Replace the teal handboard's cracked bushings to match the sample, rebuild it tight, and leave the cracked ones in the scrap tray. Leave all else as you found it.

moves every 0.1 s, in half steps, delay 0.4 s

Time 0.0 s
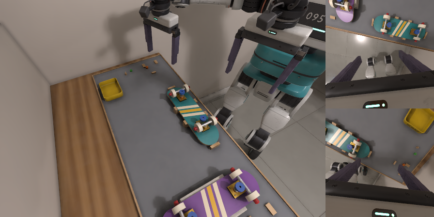C553 R500604401500600500427500568128e522568465 L569589344500600500426500567128e636537316

hold
B500500505
B500500519
R500500498 B500500536
L502500496 B500500550
R502500496 B500500559
B500500562
B500500559
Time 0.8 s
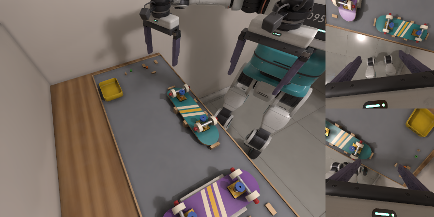C553 R501604392500600500423500564128e520568457 L573589340500600500422500563128e642537315

B500500550
B500500536
R498500502 B500500519
L498500502 B503500501
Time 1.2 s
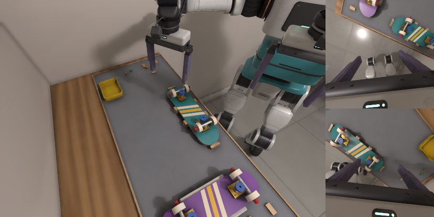C553 R509604364500600500412500548128e515568432 L589589326500600500412500548128e661537315

R498500504 B512500484
B524499470
L496502498 B536499458
R496504500 B546498447
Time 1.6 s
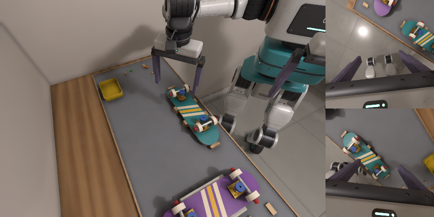C553 R512603355500600500409500542128e514568422 L595589322500600500409500541128e668537315

R498502502 B553497438
B557496432
L498500502 B559496429
L498500502 B559496429
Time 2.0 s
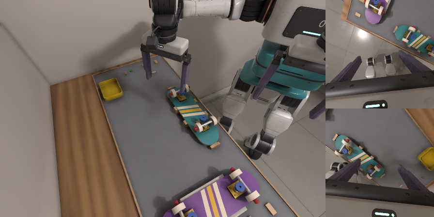C553 R499604360500600500415500553128e509568427 L576588317500600500415500552128e648537301

B556497433
B551497439
L502500500 B544497447
B534498458
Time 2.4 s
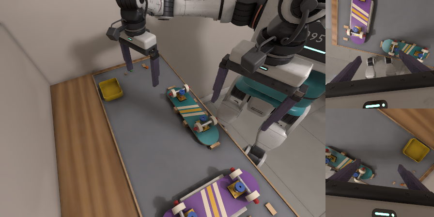C553 R476604372500600500429500570128e501568435 L543589313500600500428500570128e609537283

B523499472
R502496498 L504498498 B511500486
hold
R502498498
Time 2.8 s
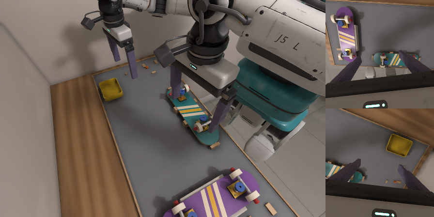C553 R461604384500600500441500581128e496568443 L517589315501600500441500581128e578537274

hold
hold
hold
hold
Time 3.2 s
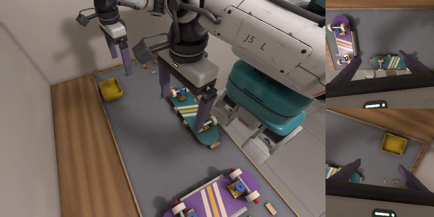C553 R460603386500600500443500582128e496568444 L514589316500600500443500582128e573537273

L508502495500514500460
L519506487500530500460
L534512478500544500460
L548516469500556500500
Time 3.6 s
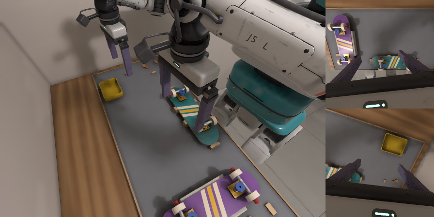C553 R460604386500600500443500582128e496568444 L514589316500600500443500582128e573537273

L563520458500562500460
L574524451500564498460e555522432
L578524449500562498460
L578524451500562498460e566514441
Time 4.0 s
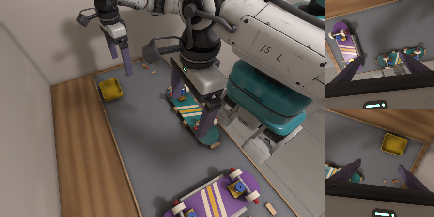C553 R459604386500600500443500582128e496568443 L521591311499600500472500596105e578540265

L578524451500564498460e572504449
L578524451500562498460
L578524449500562498480
L576524451498562498500
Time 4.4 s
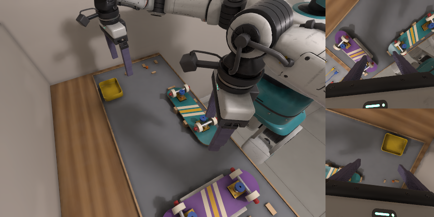C553 R459604386500600500443500582128e496568444 L538596300499600500521500598071e592545250

L567522457498562498500
L555518464500562498500
L538512475500550498500
L523508486498534498500e527504492
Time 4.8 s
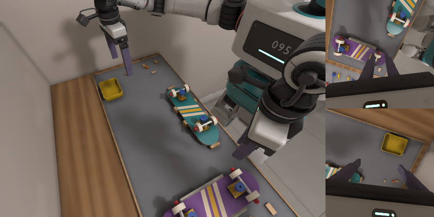C553 R459604386500600500443500582128e496568444 L555602290499600500564500577030e609551240

L511504493498518498500
hold
L500500500500500500500
hold
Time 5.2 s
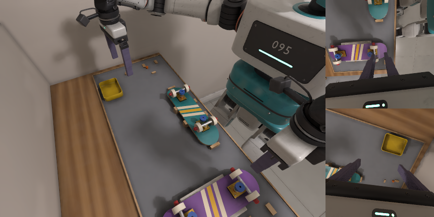C553 R459603386500600500443500582128e496568443 L564605284500600500588500548030e620555236

hold
R502500494
R510498477498502500500
R519496453496504502500
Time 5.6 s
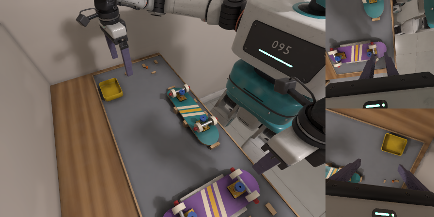C553 R459604386500600500443500582128e496568444 L564605283500600500589500545030e620555236

R531494432496506502500e486494469
R544492413494508502500e485488463
R559490400492510501500e481486453
R578490393492510499500e482486443
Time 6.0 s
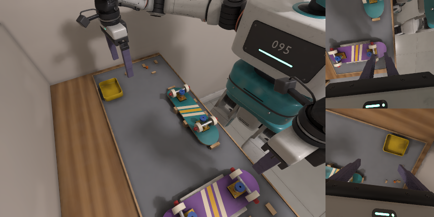C553 R462603381500600498445501583128e495568441 L564605284500600500589500545030e620555236

R594490390492512497500e484480437 Le502496500
R608492397494514498500e487476433
R619494410496514496500e491472431
R628498423498514494500e495468429
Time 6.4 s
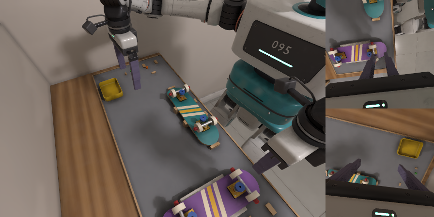C553 R475601359498600494451505587128e491565430 L564605284500600500589500545030e620554236

R628502441500514494500e499470432
R625506459502514496500e503472436
R616512476504514496500e506474440
R601514491506514496500e510472447
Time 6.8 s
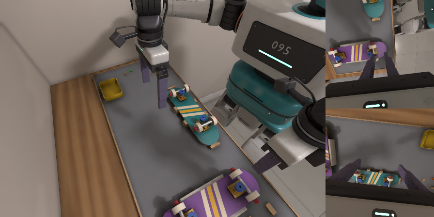C553 R501600339500600492461507592128e489559414 L564605283500600500589500545030e620554236

R584514500506514498500e511474455
R568514507506512498500e511480465
R550512508504508498500e508488474
R530506506502504498500e505494484
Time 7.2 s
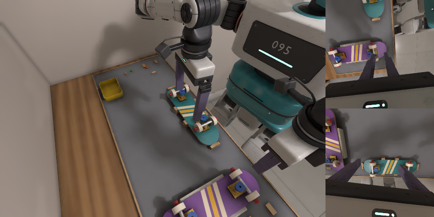C553 R526602334500600496472504596128e490552400 L564605283500600500589500545030e620554236

R514504503502502498500e502494494
Re500498500
R500500500500500500500
hold
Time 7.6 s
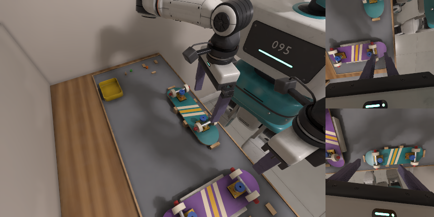C553 R538605335500600500478500598128e492548394 L564605283500600500589500545030e620554236

hold
R500500500500520500460
R500502500500546500460
R500504500500572500460
R500504500498590500500
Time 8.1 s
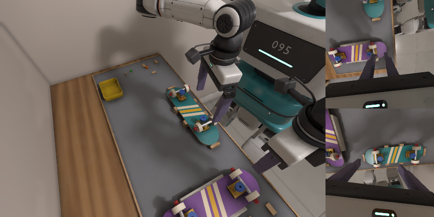C553 R538605335500600500479500598128e492548393 L564605284500600500589500545030e620554236

R500506500498596500460
R500510500500598500460e504480506
R500512500500600500460e506476506
R500512500498600500460
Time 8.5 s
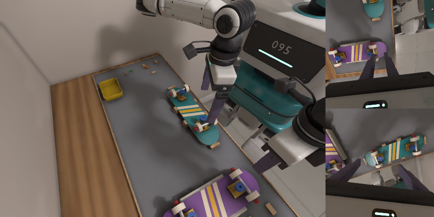C553 R538606335500600500521500598109e493546394 L564605283500600500589500545030e620554236

R500514500498598500471
R500518502500598500500
R500518500500600500500
R500516500498600500500
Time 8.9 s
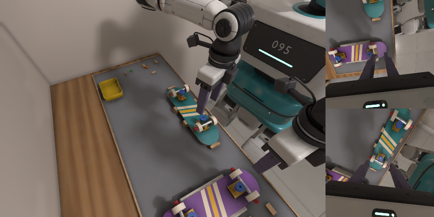C553 R538608335500600500583500556047e494541396 L564605283500600500589500545030e620554236

R500516500498600500500e506480504
R500514500500600500500e508478503
R500512500500598500500e508480501
R500510500500598500500
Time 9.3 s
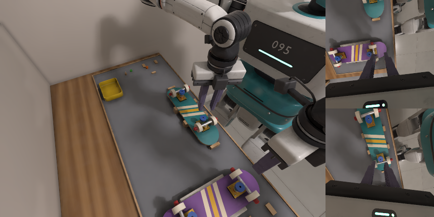C553 R538612335500600500599500483029e495539396 L564605283500600500589500545030e620554236

R500506500500600500500
R500506500498596500500
R500504500498578500500
R500502500500556500500
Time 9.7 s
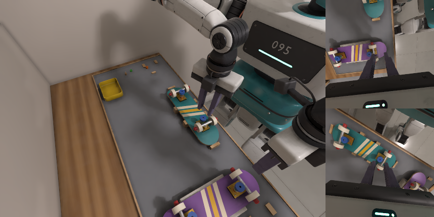C553 R538615335500600500560500420029e496534396 L564605283500600500589500545030e620554236

R500502500500530500500
hold
hold
hold
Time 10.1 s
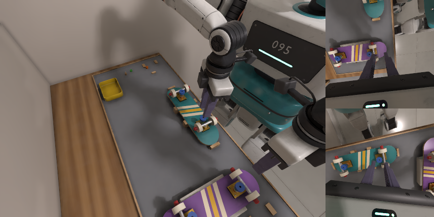C553 R538616335500600500499500400029e498531396 L564605284500600500589500545030e620554236

R500506500500500500500
R502516502500502500500
R504528504
R504536502e499508488
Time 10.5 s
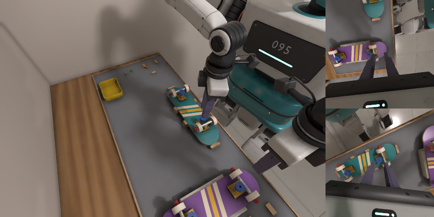C553 R538616335500600500491500400029e498531396 L564605284500600500589500545030e620554236

R504538502
R502536502
R500528500
R500516500500502500471
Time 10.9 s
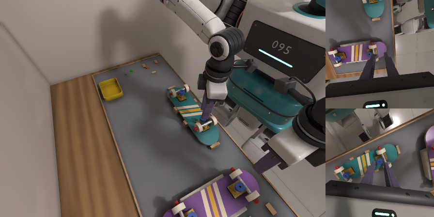C553 R539622336500600500490500401029e497533395 L564605284500600500589500545030e620554236

R500506500
R500502500
hold
hold
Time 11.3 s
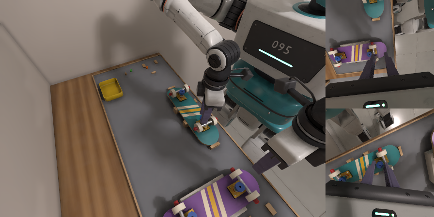C553 R539628336500600500489500401029e497535393 L564605283500600500589500545030e620554236

hold
R500500500500496500500
R500500500500476500500
R500500500500450500500
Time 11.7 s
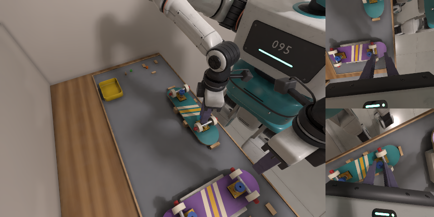C553 R539628336500600500489500401023e497535393 L564605283500600500589500545030e620554236

R500500500502422500500
R500500500502400500500
R500500500502390500500e494516502
R500500500500388500500
R500500500502390500500
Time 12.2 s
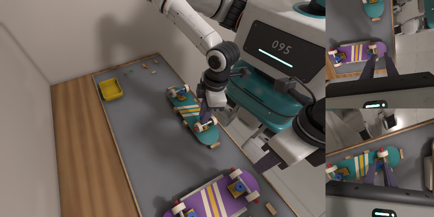C553 R539628336500600500516500401023e496538393 L564605283500600500589500545030e620554236

R500500500502390500500
R500500500500388500500e496512500
R500500500500388500500
R500500500500388500500
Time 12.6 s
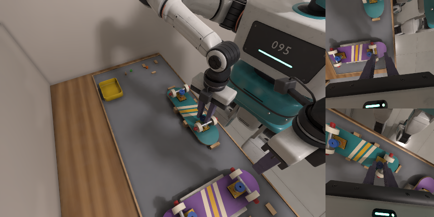C553 R539628336500600500584500446023e494542393 L564605283500600500589500545030e620554236

R500500500500390500500
R500500500500390500500e498510500
R500500500500388502500
R500500500500388502500
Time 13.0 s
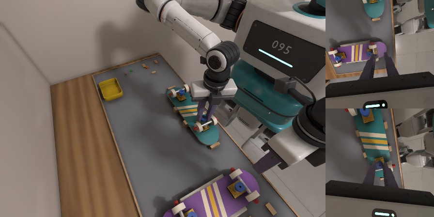C553 R539628336500600500596500528023e493545394 L564605284500600500589500545030e620554236

R500500500502388500500
R500502500502390500500
R500500500500390500500e498508502
R500500500500388500500
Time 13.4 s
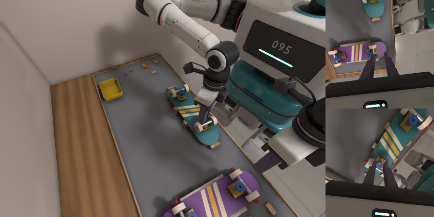C553 R539628336500600499542501591023e492548394 L564605283500600500589500545030e620554236

R500500500500392500500
R500500500500412500500
R500500500500438500514
R500500500500468500506
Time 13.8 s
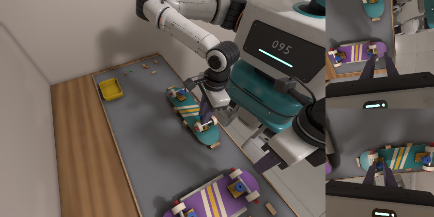C553 R539628336500600500459500591023e492551394 L564605283500600500589500545030e620554236

R500500500500490500500
hold
hold
hold
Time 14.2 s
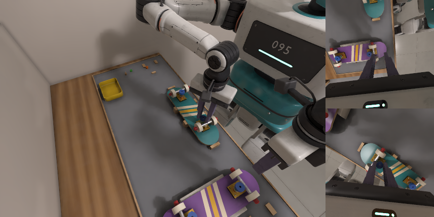C553 R539628336501600500416501554023e491553394 L564605283500600500589500545030e620554236

R500500500500508500500
R500494500500546500500e504484498
R500488500500590500500
R500488500500608500500
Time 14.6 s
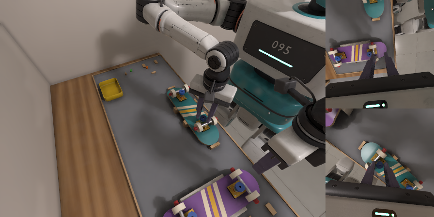C553 R539628336501600500415501552029e491553394 L564605283500600500589500545030e620554236

R500490500500610500500
R500494500500612500500e506478498
R500498500500612500500
R500500500500610500500
